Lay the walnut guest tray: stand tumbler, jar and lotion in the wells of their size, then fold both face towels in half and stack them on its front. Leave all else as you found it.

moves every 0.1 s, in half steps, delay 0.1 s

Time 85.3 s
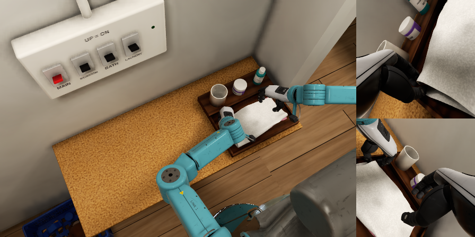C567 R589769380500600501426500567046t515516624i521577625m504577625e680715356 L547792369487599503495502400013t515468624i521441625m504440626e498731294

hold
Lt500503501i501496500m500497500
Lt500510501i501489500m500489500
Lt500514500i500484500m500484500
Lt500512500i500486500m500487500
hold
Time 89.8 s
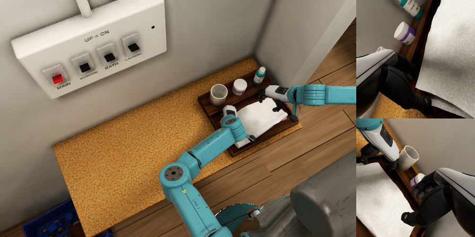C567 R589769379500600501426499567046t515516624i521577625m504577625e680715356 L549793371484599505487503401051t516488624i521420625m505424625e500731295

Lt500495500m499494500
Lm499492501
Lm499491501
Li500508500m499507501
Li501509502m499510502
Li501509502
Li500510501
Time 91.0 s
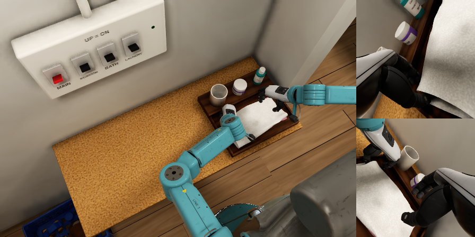C567 R589769379500600501426500567046t515516624i521577625m504577625e680715356 L548793372484599505487503401029t516485624i521447625m504435627e501731296

Li500496501
Li500494502
Li500496501
hold
hold
L499502502502506501500
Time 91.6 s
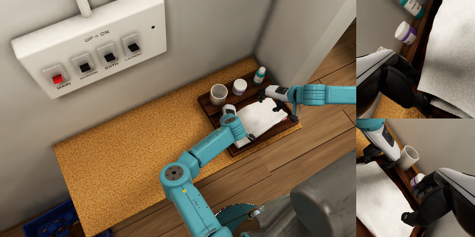C567 R589769379500600501426500567046t515516624i521577625m504577625e680715356 L548793372484599505487503401031t516485624i521443625m504435627e501731296

L500504504502518501500
L500504504500526500500
L500504504500528500500
L499504506500528500500
L499504506500530500500
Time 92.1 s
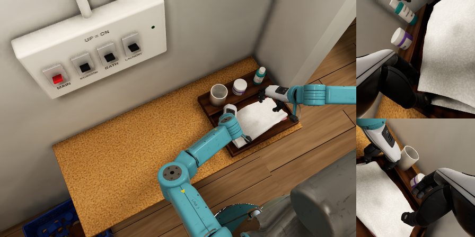C567 R589769379500600501426499567046t515516624i521577625m504577625e680715356 L549793373485599507472503404032t517487625i521443625m504435627e499729295

L497504505502530501500
L498504503502530501500
L498504503500524500500
hold
hold
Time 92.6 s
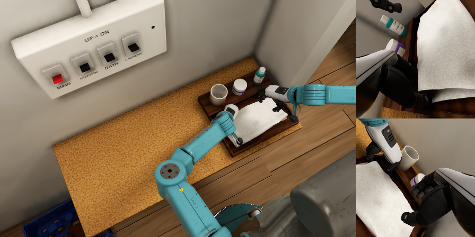C567 R589769379500600501426499567046t515516624i521577625m504577625e680715356 L550793373487599510449502414032t518486625i521443625m504435627e497725296

hold
Li500491500
Li500489501
Li500488501
Li500486501
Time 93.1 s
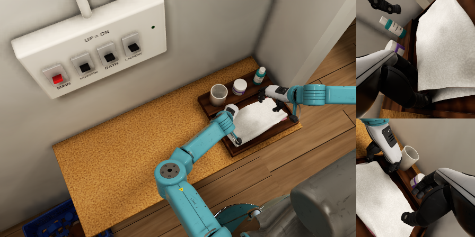C567 R589769379500600501426499567046t515516624i521577625m504577625e680715356 L550793373487599510448502415036t518486625i521434626m504435627e497725296

Li500486500
Li500486499
Li500490499
hold
hold
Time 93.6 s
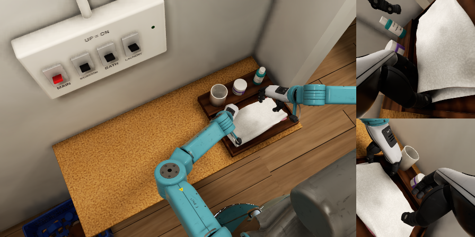C567 R589769379500600501426499567046t515516624i521577625m504577625e680715356 L550793373487599510448502415046t518486624i521415626m504435627e497725296

hold
R490506490499502506500t500503500i500498500m500497500
R481510477498504511500t500505500i500495500m500495500
R472512465499508518500t500505500m500495500e498516496
R467514458499510522500t500504500i500496500m500495500
R464518451498510524500t500503500i500496500m500495500
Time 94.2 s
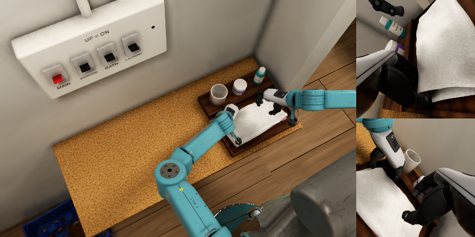C567 R584771374491600500429493570036t516521624i521572625m504572625e679719355 L550793373487599510448502415047t518486624i521414625m504435627e497725296

R462520450499510522500t499503500i500496500m500495500
R461518452500510523500t499503500i500496500m500495500
R459518451499510525500t500503500i500496500m500495500
R460518449499510525500t500504500i500496500m500495500
R463518453499510525500t500504500i500496500m500495500
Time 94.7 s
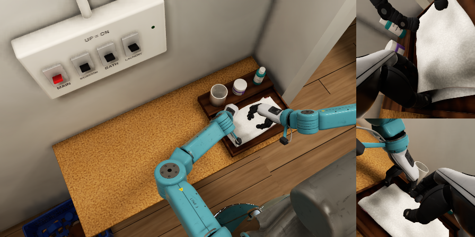C567 R574775362472596501438481576026t515525624i521567625m504565625e676729352 L550793373487599510448502415047t518486624i521414625m504435627e497725296

R466520459500508521500t500504500i500496500m500495500
R470524469498506515500t500504500i500496500m500495500
R473528479499504509500t500504500i500495500m500495500e479532485
R477530489499502506500t500504500i500495500m500495500
R477532496t500504500i500495500m500495500
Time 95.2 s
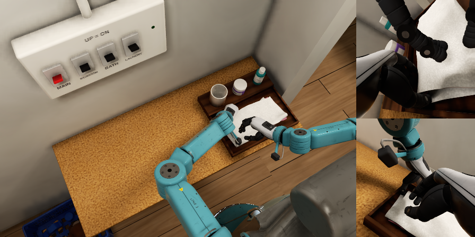C567 R565780353457590503447472580013t515531624i521561625m504557625e671741345 L550793373487599510448502415047t518486624i521414625m504435627e497725296

R478534499t500504500i500495500m500495500
R481530501t500504500i500495500
R486524501t500504500i500495500m500496500
R493514500t500504500i500494500m500495500
Rt500504500i500494499
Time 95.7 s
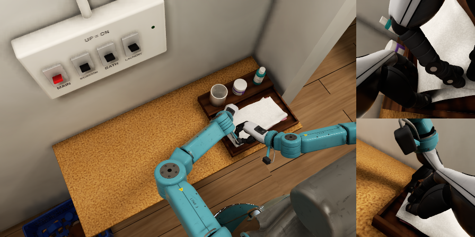C567 R559788352455589502448472580000t515537624i521552626m504550626e666747343 L550793373487599510448502415047t518486624i521414625m504435627e497725296

Rt500505500
Rt500505500
Rt500506500i500497499
R501500498t500507499
R500502496t500507499i500498499
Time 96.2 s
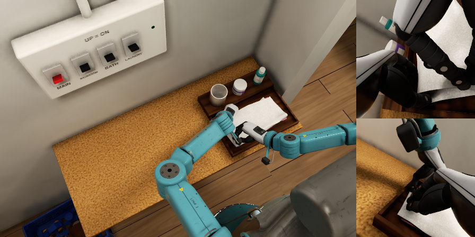C567 R559788352455589502448472580000t515540625i521550625m504548626e666747343 L550793373487599510448502415047t518486624i521414625m504435627e497725296

R502502492t502518493i499488495m500494496
R503502490t504532484i497479490m501489493
R505502491t506542475i495473485m501485491
R505504491m502487492
R504502493t507537477
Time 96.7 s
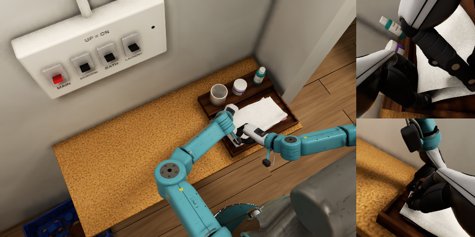C567 R560788350455589502448472580000t513546624i522547624m503546625e667747342 L550793373487599510448502415046t518486624i521414625m504435627e497725296

Rt507536478
hold
R500502500
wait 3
R499494502
R497488505
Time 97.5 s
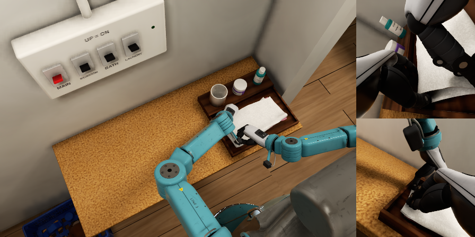C567 R561789349455589503448472580000t513547623i522546624m504547625e667747341 L550793373487599510448502415046t518486624i521414625m504435627e497725296

R492490514
R487498522
R489510519
R496516511
R498512503
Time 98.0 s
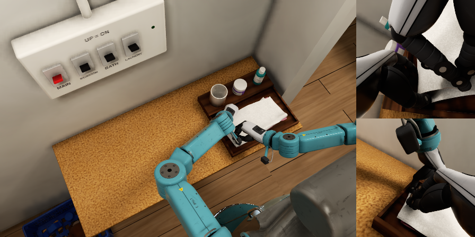C567 R559788353455590502448472580000t513547623i522546624m504547625e666747343 L550793373487599510448502415046t518486624i521414625m504435627e497725296

R499506502
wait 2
R500504500
hold
R499506502
hold
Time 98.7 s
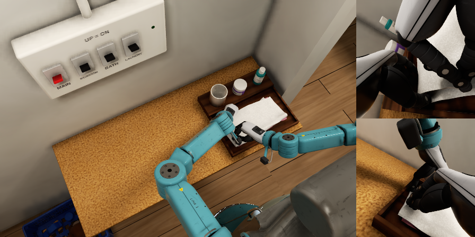C567 R559789353455589503448472580000t513547623i522546624m504546625e666747342 L550793373487599510448502415046t517486624i521414625m504435627e497725296

R500506500
hold
R501506498
R503506495500500500500
R506506490
R506506485
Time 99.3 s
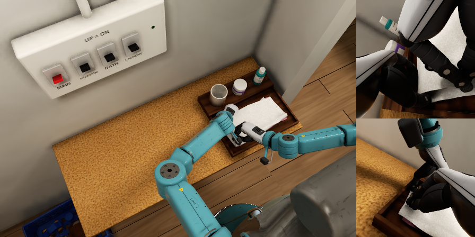C567 R559790352455589503448471580000t513547623i522546624m504547625e666748342 L550793373487599510448502415046t517486624i521414625m504435627e497725296

R506508485
R506508485
R507508483
R507508483m502485491
R506508485
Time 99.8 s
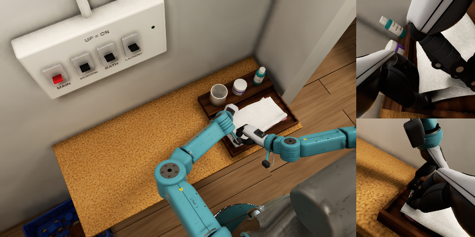C567 R560790350455589504448470580000t513548623i522546624m504548625e667749340 L550793373487599510448502415046t517486624i521414625m504435627e497725296

hold
hold
hold
R501494498498500499500
R503486499
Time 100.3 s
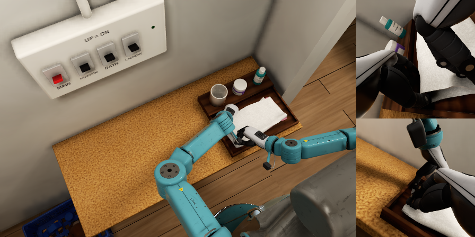C567 R561790348455589504448470580000t513548623i522546624m503548625e668749340 L550793373487599510448502415046t517486624i521414625m504435627e497725296

R506476501
R509470505
R507478504
hold
hold
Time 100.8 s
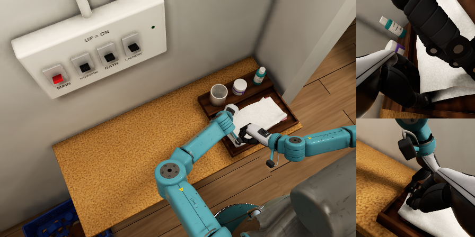C567 R562784349455589503448471580000t513548623i522546624m504547625e669747341 L550793373487599510448502415046t517486624i521414625m504435627e497725296

hold
Rt502495501i500505501m500504500
Rt501495501i500505502
Ri500503501m500504501
Rt501509496i500492497m500498499
Rt500505498i500494498m500499500
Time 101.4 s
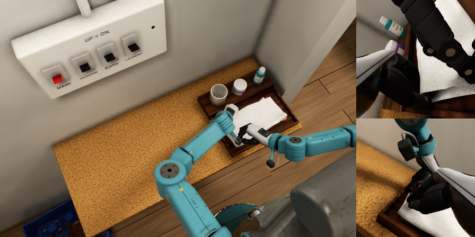C567 R562784349455589503448471580000t514545623i522552626m504550625e669747341 L550793373487599510448502415046t517486624i521414625m504435627e497725296

Rt500499499i500499499m500501500
Ri499500500
Rt500500499
R494504506
R487512514
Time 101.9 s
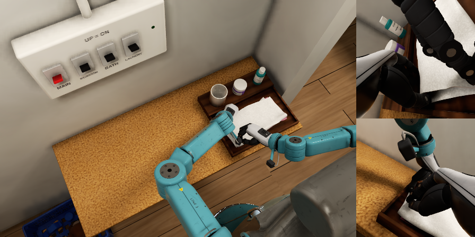C567 R562784349455589503448471580000t514545622i523551626m503550625e669747341 L550793373487599510448502415046t517486624i521414625m504435627e497725296

R483518520
R484520523
R489518519
R494518510t501507498i499491497m500494499
R498514503t503522490i497481491m501489496
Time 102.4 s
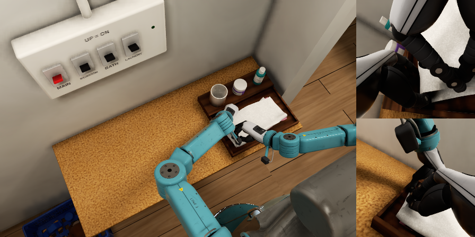C567 R559788353455589503448471580000t514545622i523551626m503550625e666748342 L550793373487599510448502415046t517485624i521414625m504435627e497725296

Rt505534481i495474486m502485493
Rt506535480i496474485
Rm503486492
Rt507533480
Rt508533480i497476486m502484491
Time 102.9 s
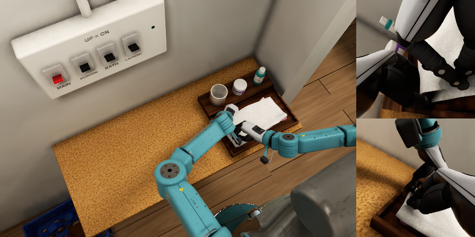C567 R559790353455589503448471580000t513549622i521546624m504548626e666748341 L550793373487599510448502415046t517485624i521414625m504435627e497725296

hold
hold
Rm502485491
hold
R500506500
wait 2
R502508497
R503508490
R506506485
R506506482
R506508482
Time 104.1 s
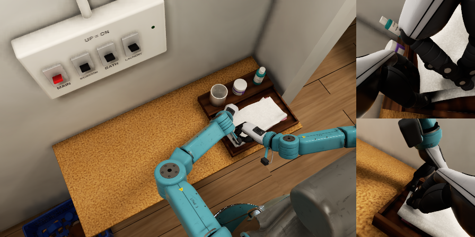C567 R559790352455589504448470580000t513549622i521546624m503549626e666749340 L550793373487599510448502415046t517485624i521414625m504435627e497725296

R506508482
R507508481
R508508482
R506508485
hold
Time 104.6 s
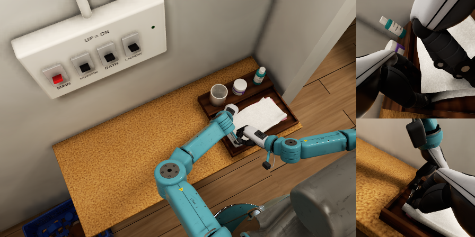C567 R560790349455589504448470580000t513549622i521546624m503549626e668750338 L550793373487599510448502415046t517485624i521414625m504435627e497725296

hold
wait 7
R506480497t507530482i497479487m502485491
R512450503497500498500t505510494i499496497m501500497 L495500501
R528434523498502492500t503481502i501520502m499520500 L495476501
R543438541498504487500t502467503i500532502m500528501 L492448498
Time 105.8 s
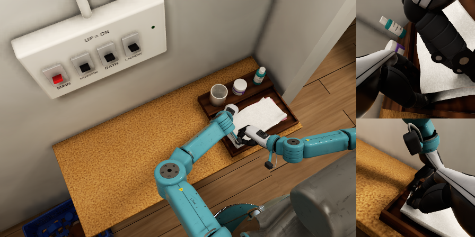C567 R562785348455589503448471580000t513550622i521547624m503550626e669748340 L550792373487599510448502415046t517485624i521414625m504435627e496725296

R557448556498506480500t503466504i500524501m500521501e531434541 L490434490501494498500
R567458564495508476500t501478501i499517499m501513499e535428539 L483438481499484497500
R573464570494508474500e537426531 L476454474500474496500
R574468571494508474500i500504500e538430522 L470470469499468495500
R573466570497508473500e534434517 L467476465499464495500
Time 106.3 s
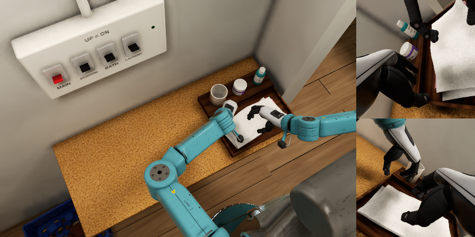C567 R578773363472596502448483584048t515515624i521578625m504578625e677732349 L546779370488599510457504410044t516483624i521414625m504435627e489720294

R571466569497508473500 L467478465499464495500
R570468566496508475500 L467478465500464493500
R565470563495508476500 L467480465499464495500
R550476550497506482500 L467478465499464495500
R535484534498504487500 L467478465499464495500e480494479
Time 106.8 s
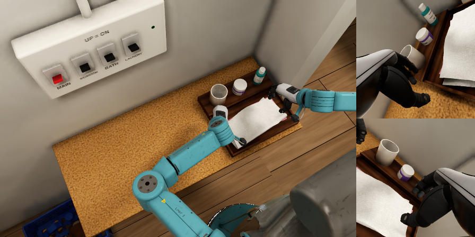C567 R597764380494600500452497588050t515514624i521579625m504579625e685717352 L537772361491599506489505401044t516483624i521414625m504435627e482721286

R519492518500502493500 L466478464499464495500
L468478463499464495500
L468480463497464494500
L467478465499466495500
L466480467499466495500
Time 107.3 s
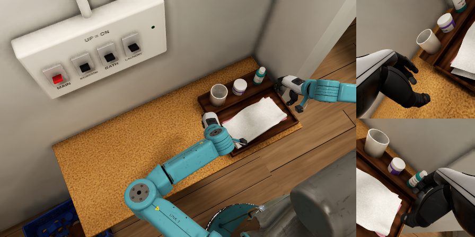C567 R602762385500600499454501589050t515514624i521579625m504579625e686714352 L529766351496600503522503402044t516483624i521414625m504435627e478721281

L470480469499468495500
L477486475498476496500
L485490482498484499500
L492496491498490499500
hold
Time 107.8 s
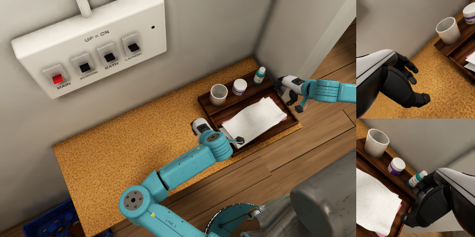C567 R602762385500600499454501589050t515514624i521579625m504579625e686714352 L522762344499600501545501411044t516483624i521414625m504435627e475721277

hold
hold
hold
hold
hold
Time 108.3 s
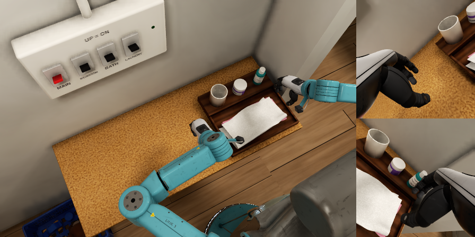C567 R602762385500600499454501589050t515514624i521579625m504579625e686714352 L522762343500600501547501412044t516483624i521414625m504435627e475721277

hold
hold
hold
hold
hold
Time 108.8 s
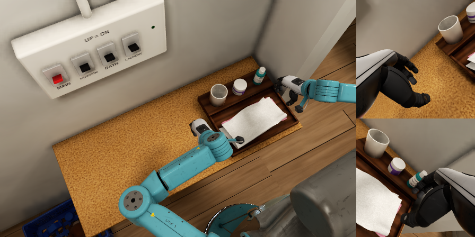C567 R602762385500600499454501589050t515514624i521579625m504579625e686714352 L522762343500600501547501412044t516483624i521414625m504435627e475721277

done
